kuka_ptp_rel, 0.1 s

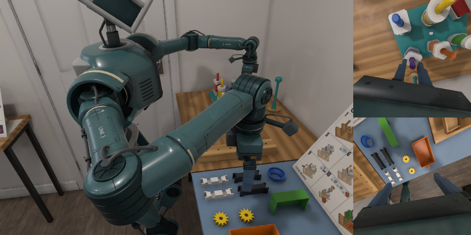R joints 95 65 -83 112 -84 100 -133, 413 -298 245, 0 0 -100, 0 -100 0, 110. L joints 84 55 -84 76 -94 92 3, 525 387 153, -3 2 -100, 31 95 1, 28. Torso joints 409. Base. Camera 324 -721 660, -13 84 -53, 99 11 -7

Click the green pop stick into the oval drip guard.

R: PTP_REL {A1 -0.04, A2 0.01, A3 -0.02, A4 -0.01, A5 -0.03, A6 -0.05, A7 -0.03}
L: PTP_REL {A1 1.63, A2 -0.81, A3 -0.60, A4 1.16, A5 0.86, A6 1.01, A7 2.24}
L: GRIP(32.5)
